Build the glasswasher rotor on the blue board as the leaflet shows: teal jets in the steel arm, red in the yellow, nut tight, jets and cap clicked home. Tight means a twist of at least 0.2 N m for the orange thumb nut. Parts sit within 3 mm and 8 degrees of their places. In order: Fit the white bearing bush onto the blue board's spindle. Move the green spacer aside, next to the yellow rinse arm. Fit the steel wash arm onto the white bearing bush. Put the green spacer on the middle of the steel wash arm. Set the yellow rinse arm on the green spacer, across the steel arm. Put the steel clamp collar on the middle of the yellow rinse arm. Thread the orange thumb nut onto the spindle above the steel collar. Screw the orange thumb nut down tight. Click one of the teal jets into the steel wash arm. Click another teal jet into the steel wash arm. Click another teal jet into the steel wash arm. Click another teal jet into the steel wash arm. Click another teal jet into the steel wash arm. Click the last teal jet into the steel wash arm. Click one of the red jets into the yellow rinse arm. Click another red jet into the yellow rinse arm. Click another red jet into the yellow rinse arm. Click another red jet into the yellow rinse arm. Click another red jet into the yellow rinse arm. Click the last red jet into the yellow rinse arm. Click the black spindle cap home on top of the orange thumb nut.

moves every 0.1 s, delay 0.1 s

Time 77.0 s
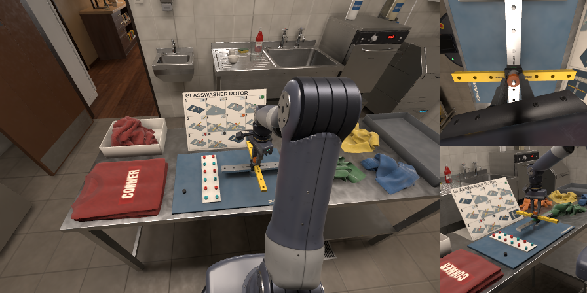C545 R539651377501600500484500599025e535541310 E494545

R501500500500555500500
R501500500500557500500
R501500500500556500500
R501500500500556500500
R501500500500556500500
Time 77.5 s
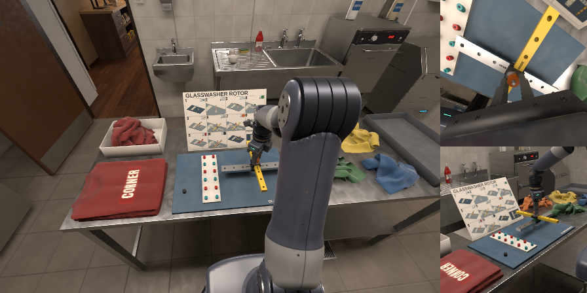C545 R539651377501600500577500563025e535542310 E494545

R501500500500555500500
R501500500500557500500
R501500500501556500500
R501500500501556500500
R501500500500557501500
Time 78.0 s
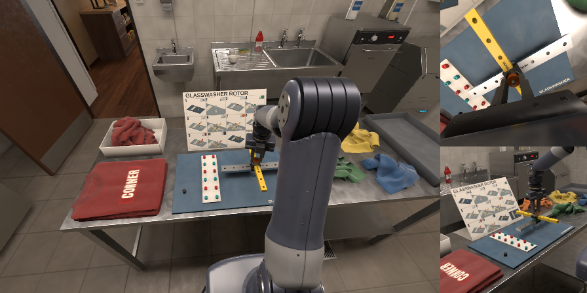C545 R539651377501600500593499464025e535542310 E494545

R501500499500556501500
R501500499501556500500
R501500499501556500500
R501500499501556500500
R500500499500556500500
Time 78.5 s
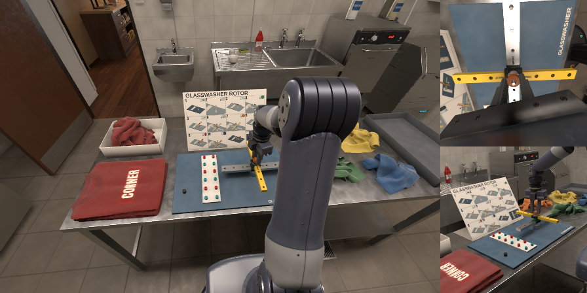C545 R539651377501600499514499401025e535542310 E494545

R500500500500556500500
R500500500501557500500
R500500500500555500500
R500500500500555500500
R500500500500552500500
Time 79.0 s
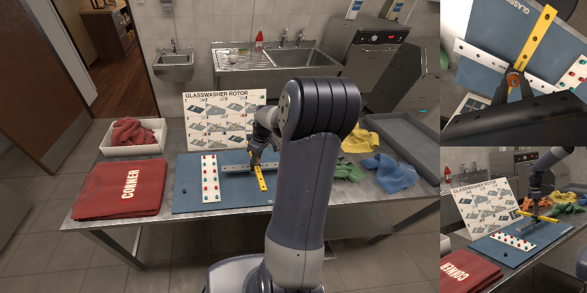C545 R539651377501600499420500440025e535542310 E494545

R500500500501531500500
R500500500501511500500
hold
R500500500500500500500
hold
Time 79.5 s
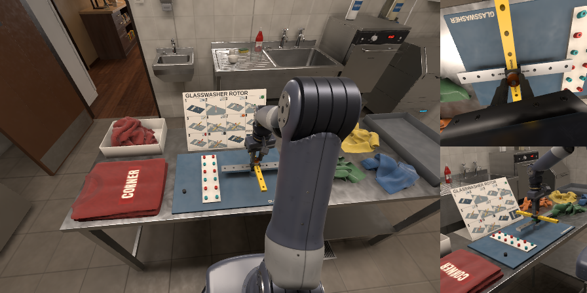C545 R539651377501600500403501475025e535542310 E494545

R500500500500500500515
R500500500500500500510
hold
R501499499
R501499499500496500500
R501499499500476500500
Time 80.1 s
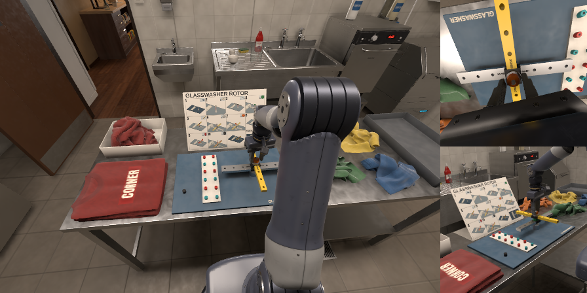C545 R539651377501600500403500474035e535542310 E494545

R500500499500455500500
R500500499500446500500
R500500499500446500500
R501499499500445500500
R501499499500444500500
